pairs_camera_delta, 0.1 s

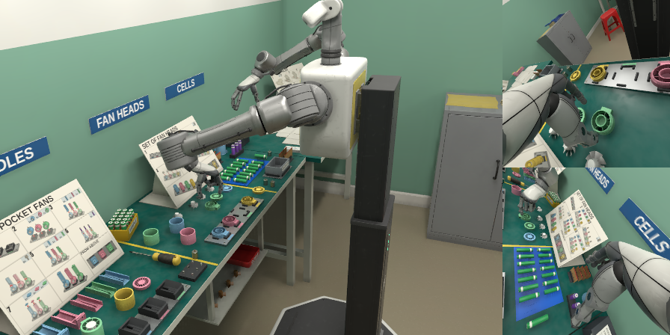R -18 -301 2137, 4 92 40, -92 18 -34, 104, tips 9 -10 133, 25 112 135, 6 113 135, -11 113 131. L -165 105 1785, 4 92 40, -89 22 -40, 41, tips 12 -11 134, 17 -91 135, 7 -47 80, -11 -44 71. Base. Camera 863, -4 -92 -40

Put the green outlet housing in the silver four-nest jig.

R: position x=+0 y=+0 z=+0 thumb thumb_x=+0 thumb_y=+0 thumb_z=+0 index index_x=+0 index_y=+0 index_z=+0 middle middle_x=+0 middle_y=+0 middle_z=+0 ring ring_x=+0 ring_y=+0 ring_z=+0 | L: position x=+2 y=+12 z=+2 grip=+1 thumb thumb_x=+0 thumb_y=+0 thumb_z=+0 index index_x=+0 index_y=+0 index_z=+0 middle middle_x=+0 middle_y=+0 middle_z=+0 ring ring_x=+0 ring_y=+0 ring_z=+0 | base forward=+0 left=+0 turn_left=+0.0
